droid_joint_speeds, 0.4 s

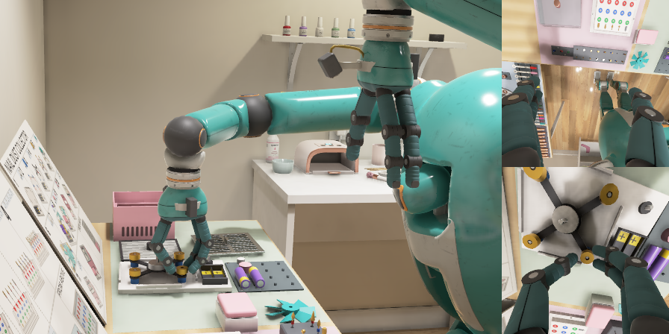R joints 96 44 -67 83 83 -90 -136, 558 -102 45, 1 0 -100, -97 -26 -1, 21, tips 0 -20 145, 12 18 146, -12 18 146. L joints 115 94 -56 114 -60 111 -35, 383 302 318, 0 0 -100, 0 -100 0, 126, tips 0 75 145, 12 -74 147, -12 -74 147. Torso joints 419. Base. Camera 746 1070 481, -25 -95 -21, -97 25 4

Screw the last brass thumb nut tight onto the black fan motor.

[0.00, -0.01, -0.01, -0.01, 0.00, 0.01, -0.75, 0.83, 0.000, 0.000, 0.000, 0.000, 0.000, 0.000, 0.000, 0.000, 0.000, 0.00, 0.00, 0.00, 0.00, 0.00, 0.00, 0.00, 0.00, 0.000, 0.000, 0.000, 0.000, 0.000, 0.000, 0.000, 0.000, 0.000, 0.000, 0.000, 0.000, 0.000]
